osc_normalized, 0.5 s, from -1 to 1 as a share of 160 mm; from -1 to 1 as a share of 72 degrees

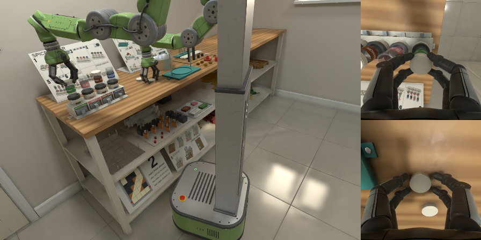R 446 -232 865, 0 0 -100, 34 94 0, 48, tips 18 -32 146, 18 32 147, -18 32 147, -18 -32 147. L 618 216 1020, -3 -1 -100, 33 94 -2, 25, tips 20 19 145, 18 -21 145, -18 -21 145, -18 21 145. Base. Camera -243 852 1333, 36 -77 -53, -92 -37 -9

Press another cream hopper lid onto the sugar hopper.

[0.000, 0.000, 0.000, 0.000, 0.000, 0.000, 0.50, 0.000, 0.068, -0.005, 0.000, -0.063, -0.002, 0.000, -0.064, -0.001, 0.000, 0.065, 0.000, 0.002, -0.001, -0.001, 0.000, 0.000, 0.000, 0.82, 0.011, 0.146, 0.076, -0.006, -0.214, 0.131, -0.006, -0.215, 0.132, -0.006, 0.217, 0.136, 0.000, 0.000, 0.000]
